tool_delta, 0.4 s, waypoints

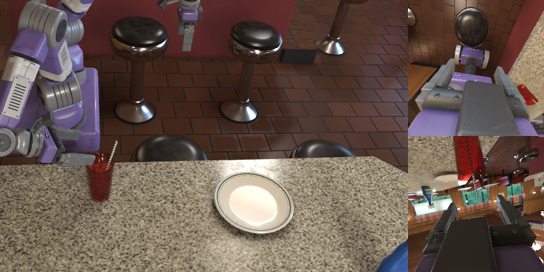R -197 922 968, 79 41 46, -50 1 86, 94. L 50 855 1467, 0 100 0, 17 0 -98, 94. Camera 1129, 9 65 75, 99 -14 0

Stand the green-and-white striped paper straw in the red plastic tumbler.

R482500459500500500500 L500500500
